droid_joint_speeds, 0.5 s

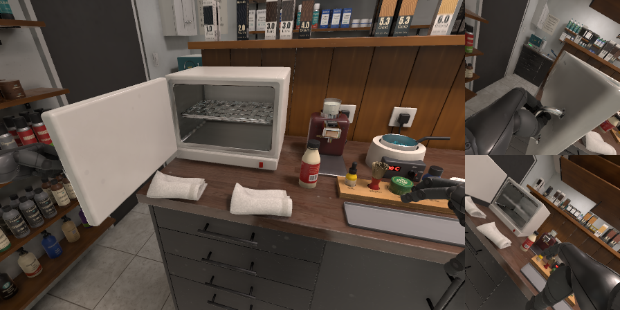R joints 135 72 -113 136 56 -47 61, 456 -188 1087, 44 18 -88, 81 33 48, 94, tips 15 -7 124, 24 101 125, 7 101 125, -10 41 66, -21 39 60. L joints 18 55 46 100 84 -84 50, 434 502 1113, 49 -76 -44, -84 -54 0, 0, tips 15 -48 121, 24 -49 125, 5 -47 122, -10 -43 56, -22 -42 51. Torso joints 241. Base. Head 17 23. Camera 125 29 1358, 84 27 -47, 30 -95 -3

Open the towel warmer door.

[0.00, 0.00, 0.00, 0.00, 0.00, 0.00, 0.00, 0.03, 0.000, 0.000, 0.000, 0.000, 0.000, 0.000, 0.000, 0.000, 0.000, 0.000, 0.000, 0.000, 0.000, 0.000, 0.000, 0.03, 0.04, -0.01, -0.13, 0.05, -0.02, -0.10, 0.99, -0.007, 0.026, 0.017, 0.005, -0.014, 0.008, 0.001, -0.012, 0.008, -0.001, -0.003, -0.004, -0.001, -0.002, -0.004, 0.000, 0.000, 0.000, 0.000, 0.00, 0.00]
